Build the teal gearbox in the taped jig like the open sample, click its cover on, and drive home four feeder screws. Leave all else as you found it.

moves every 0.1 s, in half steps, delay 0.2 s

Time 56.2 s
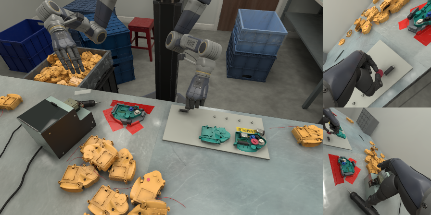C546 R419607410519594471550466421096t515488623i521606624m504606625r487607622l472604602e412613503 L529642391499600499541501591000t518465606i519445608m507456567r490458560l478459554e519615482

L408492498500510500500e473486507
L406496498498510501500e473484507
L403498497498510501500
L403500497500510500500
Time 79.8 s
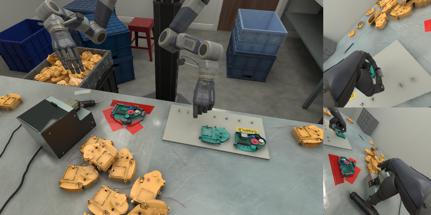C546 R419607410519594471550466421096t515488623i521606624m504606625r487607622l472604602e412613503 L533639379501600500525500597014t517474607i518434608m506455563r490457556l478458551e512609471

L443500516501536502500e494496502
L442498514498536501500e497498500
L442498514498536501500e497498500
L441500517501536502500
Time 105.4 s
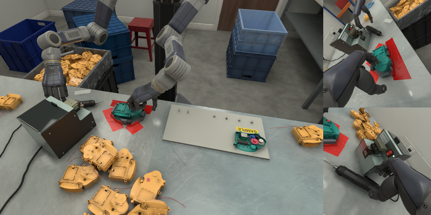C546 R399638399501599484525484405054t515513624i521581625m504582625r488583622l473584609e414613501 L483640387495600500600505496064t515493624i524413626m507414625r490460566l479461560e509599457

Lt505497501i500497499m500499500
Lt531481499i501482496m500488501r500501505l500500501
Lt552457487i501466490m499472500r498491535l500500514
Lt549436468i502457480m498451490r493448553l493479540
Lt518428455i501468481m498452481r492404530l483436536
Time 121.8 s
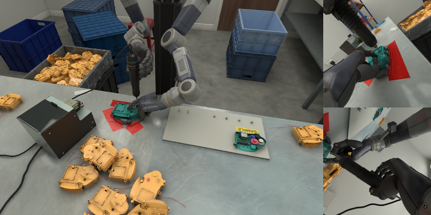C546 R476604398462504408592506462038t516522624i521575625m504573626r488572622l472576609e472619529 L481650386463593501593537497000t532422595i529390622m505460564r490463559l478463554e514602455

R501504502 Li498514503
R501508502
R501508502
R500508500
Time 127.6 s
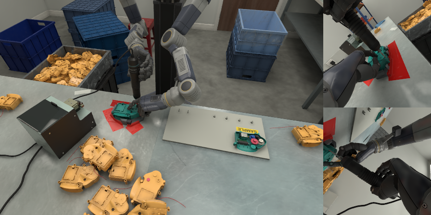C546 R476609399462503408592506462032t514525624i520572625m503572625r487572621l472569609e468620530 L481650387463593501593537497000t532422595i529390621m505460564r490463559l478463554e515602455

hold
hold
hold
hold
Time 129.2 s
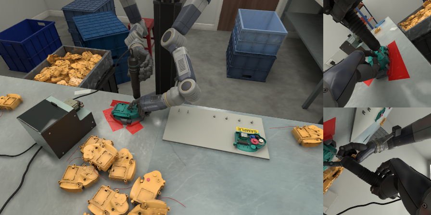C546 R476609399462503408592506462032t515525624i520572625m503572626r487572621l472569609e468620530 L481650387463593501593537497000t532422595i529390621m505460564r490463559l478463554e515602455

hold
hold
R502506499
R502500499t509536485i500482495m501488496
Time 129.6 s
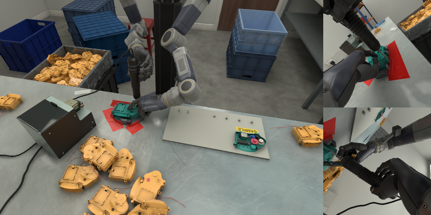C546 R476609399462503408592506462032t515525624i520572625m503572626r487572621l472569609e468620530 L481650387463593501593537497000t532422595i529390621m505460564r490463559l478463554e515602455

R502496499
R503494500e512498499
R504492502e510498500 Li499514504
R501492502e504498499
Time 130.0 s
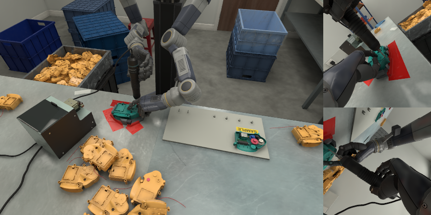C546 R476608398462504408592507462032t517525624i521571625m504572625r488572621l472569609e469619530 L481650386463593501593537497000t532422595i529390621m505460564r490463559l478463554e515602455

R500492500t504536485r500495499
Rt499535486i500479495
hold
Rt496534486i500478494r500497500
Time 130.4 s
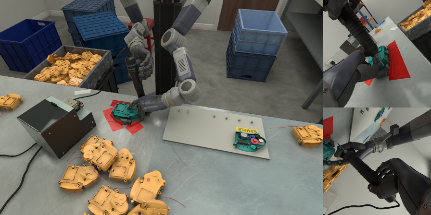C546 R476607398462504408592506462031t524526624i521573625m504571625r488568621l472569609e471619530 L481650386463593501593537497000t532422595i529390621m505460564r490463559l478463554e515602455

hold
Rt495534486
Li499513504
Rt495534486r500495499
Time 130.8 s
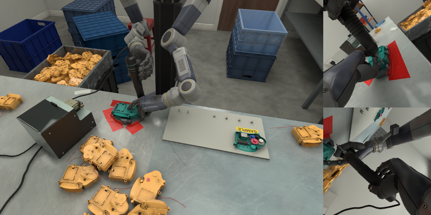C546 R476607398462504408592506462031t522526624i521573625m504571625r488569621l472569609e471619529 L481650386463593501593537497000t532422595i529390621m505460564r490463559l478463554e514602455

hold
Li499513503
Rt495534486i500479494
hold
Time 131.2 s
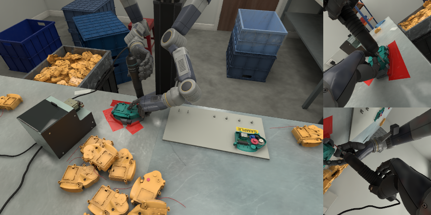C546 R476607398462504408592506462031t520526624i521573625m504571625r487569622l472569609e471619529 L481650386463593501593537497000t532422595i529390622m505460564r490463559l478463554e514602455

hold
hold
Rt495535486i499480495r501494498
hold
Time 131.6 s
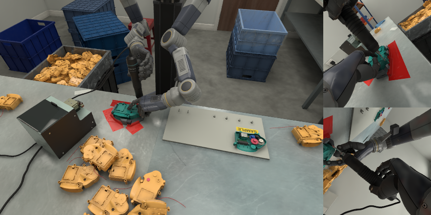C546 R476607398462504408592506462031t519526624i521573625m504571625r487570622l472569609e471619529 L481650386463593501593537497000t532422595i529391621m505460564r490463559l478463554e514602455

hold
Li500513504
hold
Li500512504
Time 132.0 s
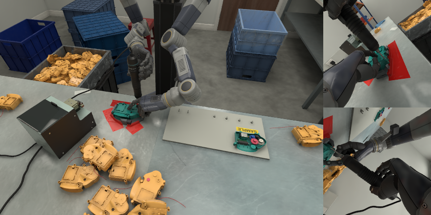C546 R476607398462504408592506462032t517525624i521572625m504571625r487571621l472569609e471619529 L481650386463593501593537497000t532422595i529391621m505460564r490463559l478463554e514602455

hold
hold
hold
hold
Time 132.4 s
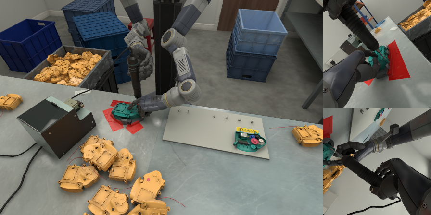C546 R476607398462504408592506462032t516525624i521572625m504571625r487571621l472569609e471619529 L481650386463593501593537497000t532422595i529390621m505460564r490463559l478463554e514602455

hold
Li499512504
hold
hold
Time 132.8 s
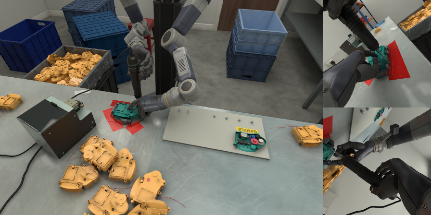C546 R476607398462504408592506462032t516525624i521572625m504571625r487571621l472569609e471619529 L481650386463593501593537497000t532422595i529390621m505460564r490463559l478463554e514602455

Rt496535486i500481495
hold
hold
hold
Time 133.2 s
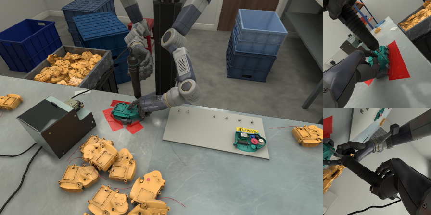C546 R476607398462504408592506462032t516525624i521572625m504572625r487571622l472569609e471619529 L481650386463593501593537497000t532422595i529390622m505460564r490463559l478463554e515602455

hold
Li499512503
hold
hold
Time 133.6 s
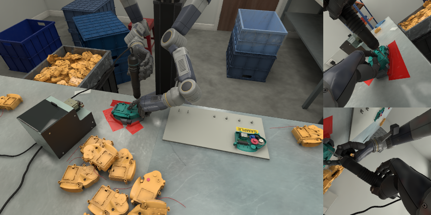C546 R476607398462504408592506462032t515525624i521571625m504572625r487572622l472569609e471619529 L481650386463593501593537497000t532422595i529390622m505460564r490463559l478463554e515602455

hold
hold
hold
hold
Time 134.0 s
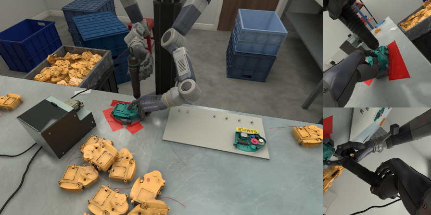C546 R476607398462504408592506462032t515525624i521571625m504572625r487572622l472569609e471619529 L481650386463593501593537497000t532422595i529390621m505460564r490463559l478463554e514602455

hold
Rt499536486r501493498
hold
hold
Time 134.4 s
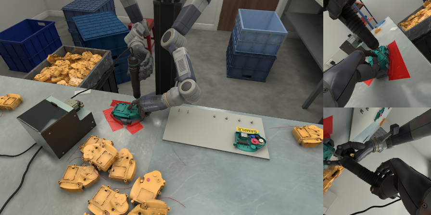C546 R476607398462504408592506462032t515525624i521571625m504572625r487572622l472569609e471619529 L481650386463593501593537497000t532422595i529390621m505460564r490463559l478463554e514602455

Li500512504
hold
hold
hold
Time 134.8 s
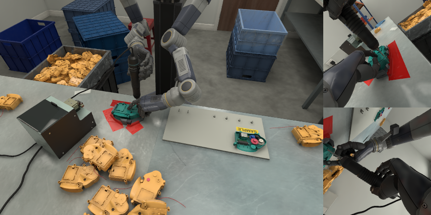C546 R476607398462504408592506462032t515525624i521571625m504572625r488572621l472569609e471619529 L481650386463593501593537497000t532422595i529390621m505460564r490463559l478463554e514602455

hold
hold
hold
hold
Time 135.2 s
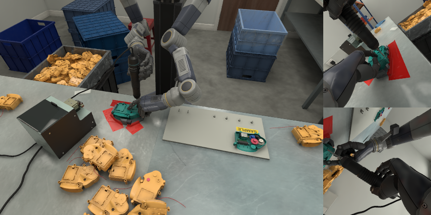C546 R476607398462504408592506462032t515525624i521571625m504572625r488572621l472569609e471619529 L481650386463593501593537497000t532422595i529390621m505460564r490463559l478463554e515602455

hold
hold
Rt500536485i499482495r501494499
hold
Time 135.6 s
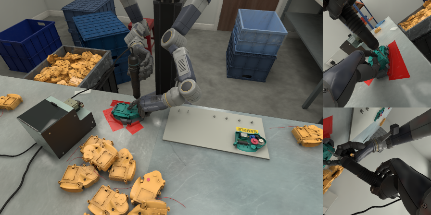C546 R476607398462504408592506462032t515525624i521571625m504572625r488572621l472569609e471619529 L481650386463593501593537497000t532422595i529390621m505460564r490463559l478463554e515602455

Li499512503
hold
hold
hold
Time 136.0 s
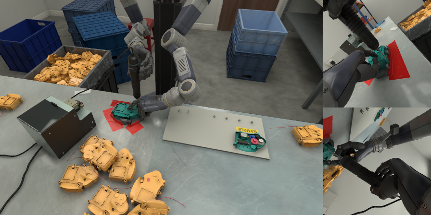C546 R476607398462504408592506462032t515525624i521572625m504572625r488572622l472569609e471619529 L481650386463593501593537497000t532422595i529390621m505460564r490463559l478463554e515602455

hold
Li499512504
hold
hold
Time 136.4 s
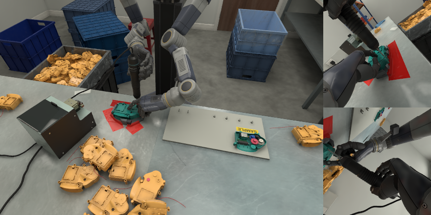C546 R476607398462504408592506462032t515525624i521572625m504572625r488572622l472569609e471619529 L481650386463593501593537497000t532422595i529390621m505460564r490463559l478463554e514602455

hold
hold
hold
Rt501535486
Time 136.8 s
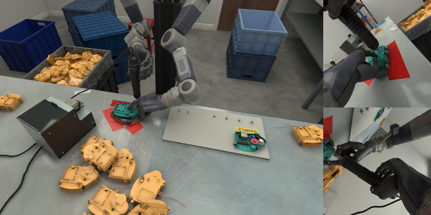C546 R476607398462504408592506462032t515525624i521572625m504572625r488572622l472569609e471619529 L481650386463593501593537497000t532422595i529390621m505460564r490463559l478463554e515602455

hold
hold
Li500512504
hold
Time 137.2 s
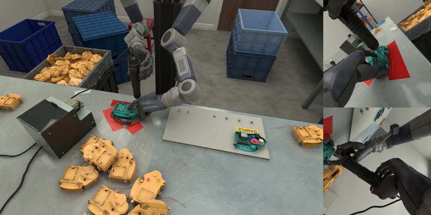C546 R476607398462504408592506462032t515525624i521572625m504572625r488572621l472569609e471619529 L481650386463593501593537497000t532422595i529390621m505460564r490463559l478463554e515602455

hold
hold
hold
hold
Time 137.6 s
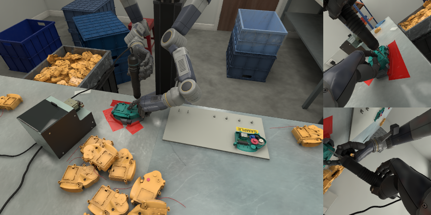C546 R476607398462504408592506462032t515525624i521572625m504572625r488572621l472569609e471619529 L481650386463593501593537497000t532422595i529390621m505460564r490463559l478463554e515602455

hold
hold
Li499513503
hold
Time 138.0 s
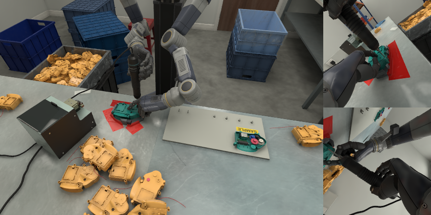C546 R476607398462504408592506462032t515525624i521572625m504572625r488572621l472569609e471619529 L481650386463593501593537497000t532422595i529390621m505460564r490463559l478463554e515602455

hold
hold
R500498503
hold
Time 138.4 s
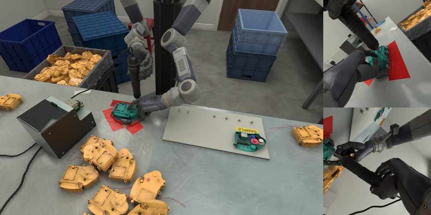C546 R476607398462504408592506462032t515525624i521572625m504572625r488572621l472569609e471619529 L481650386463593501593537497000t532422595i529391621m505460564r490463559l478463554e514602455

hold
hold
hold
Li499513504
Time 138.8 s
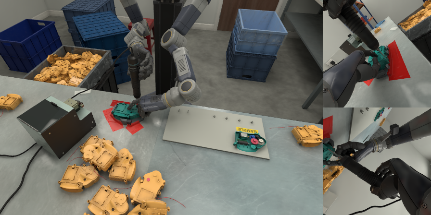C546 R476607398462504408592506462032t515525624i521572625m504572625r488572621l472569609e471619530 L481650386463593501593537497000t532422595i529391621m505460564r490463559l478463554e514602455

hold
hold
Li499512504
hold
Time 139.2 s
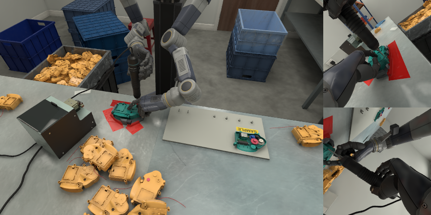C546 R476607398462504408592506462032t515525624i521572625m504572625r488572621l472569609e471619530 L481650386463593501593537497000t532422595i529390621m505460564r490463559l478463554e514602455

hold
hold
hold
hold
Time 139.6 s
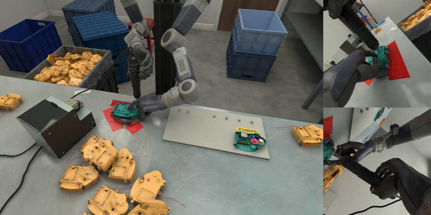C546 R476607398462504408592506462032t515525624i521572625m504572625r488572621l472569609e471619530 L481650386463593501593537497000t532422595i529390621m505460564r490463559l478463554e515602455

hold
hold
hold
Li500513504
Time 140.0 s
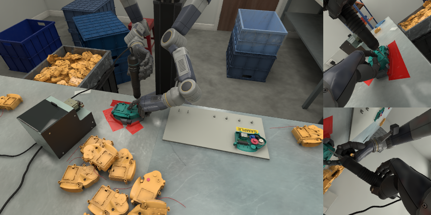C546 R476607398462504408592506462032t515525624i521572625m504572625r488572621l472569609e471619530 L481650386463593501593537497000t532422595i529390621m505460564r490463559l478463554e515602455

hold
hold
hold
hold
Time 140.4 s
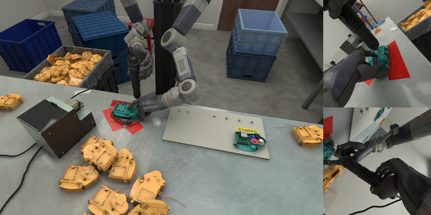C546 R476607398462504408592506462032t515525624i521572625m504572625r488572621l472569609e471619530 L481650386463593501593537497000t532422595i529390621m505460564r490463559l478463554e515602455

hold
hold
hold
hold
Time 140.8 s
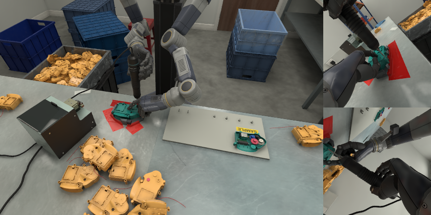C546 R476607398462504408592506462032t515525624i521572625m504572625r488572621l472569609e471619530 L481650386463593501593537497000t532422595i529390621m505460564r490463559l478463554e515602455

Li499512503
Rt502536486r500494498
hold
hold
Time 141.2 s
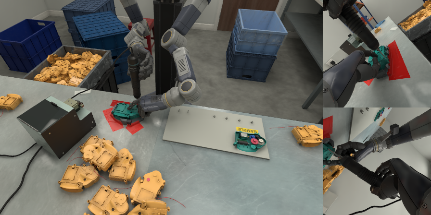C546 R476607398462504408592506462032t515525624i521572625m504572625r488572621l472569609e471619530 L481650386463593501593537497000t532422595i529390621m505460564r490463559l478463554e515602455

hold
hold
hold
Li499512504
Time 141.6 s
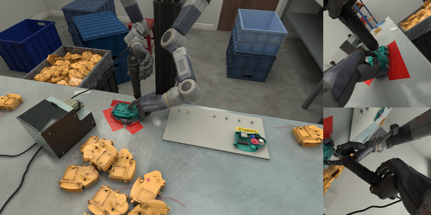C546 R476607398462504408592506462032t517525624i521572625m504571625r488571621l472569609e471619530 L481650386463593501593537497000t532422595i529390621m505460564r490463559l478463554e514602455

hold
hold
Rt499536485r500495499
hold
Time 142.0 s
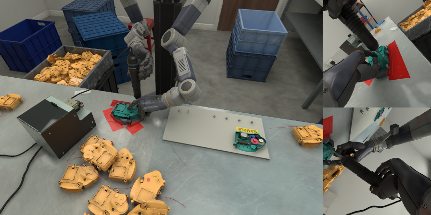C546 R476607398462504408592506462032t517525624i521572625m504571625r488571621l472569609e471619530 L481650386463593501593537497000t532422595i529390621m505460564r490463559l478463554e514602455

hold
hold
hold
Li500512504
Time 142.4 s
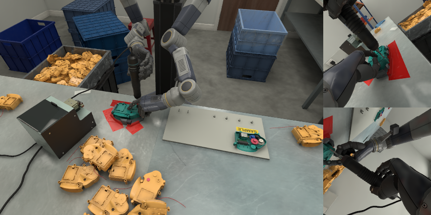C546 R476607398462504408592506462032t516525624i521572625m504572625r487572621l472569609e471619530 L481650386463593501593537497000t532422595i529390621m505460564r490463559l478463554e515602455

hold
hold
hold
hold
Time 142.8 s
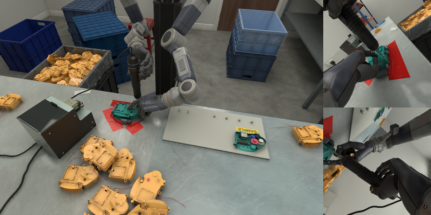C546 R476607398462504408592506462032t516525624i521572625m504572625r487572621l472569609e471619530 L481650386463593501593537497000t532422595i529390621m505460564r490463559l478463554e515602455

hold
hold
Li499512503
hold
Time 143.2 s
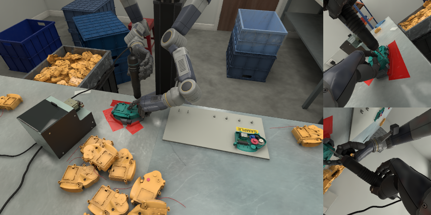C546 R476607398462504408592506462032t516525624i521572625m504572625r487572621l472569609e471619530 L481650386463593501593537497000t532422595i529390622m505460564r490463559l478463554e515602455

hold
hold
hold
hold
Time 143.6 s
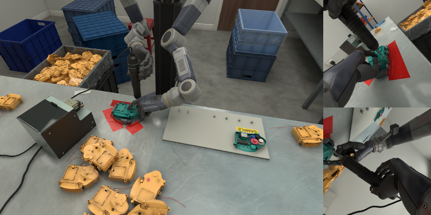C546 R476607398462504408592506462032t516525624i521572625m504572625r487572621l472569609e471619530 L481650386463593501593537497000t532422595i529390621m505460564r490463559l478463554e514602455

hold
hold
hold
Rt498535486
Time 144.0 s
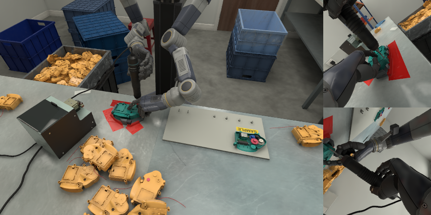C546 R476607398462504408592506462032t516525624i521572625m504572625r487572621l472569609e471619530 L481650386463593501593537497000t532422595i529390621m505460564r490463559l478463554e514602455

hold
hold
hold
hold
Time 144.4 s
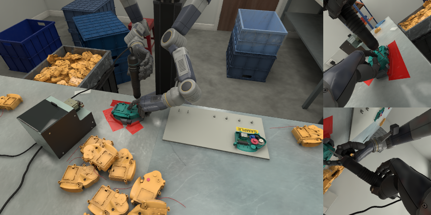C546 R476607398462504408592506462032t515525624i521572625m504572625r487572621l472569609e471619530 L481650386463593501593537497000t532422595i529390621m505460564r490463559l478463554e514602455

hold
Li500512504
hold
hold
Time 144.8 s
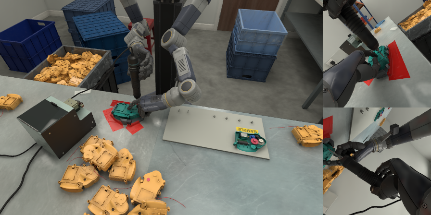C546 R476607398462504408592506462032t515525624i521572625m504572625r487572621l472569609e471619530 L481650386463593501593537497000t532422595i529390621m505460564r490463559l478463554e514602455

hold
Li499512504
hold
hold
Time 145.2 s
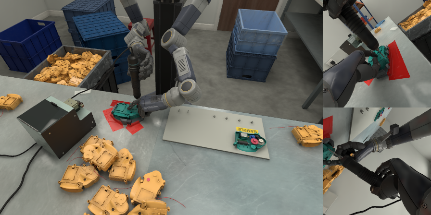C546 R476607398462504408592506462032t515525624i521572625m504572625r487572621l472569609e471619530 L481650386463593501593537497000t532422595i529390621m505460564r490463559l478463554e515602455

hold
hold
hold
hold
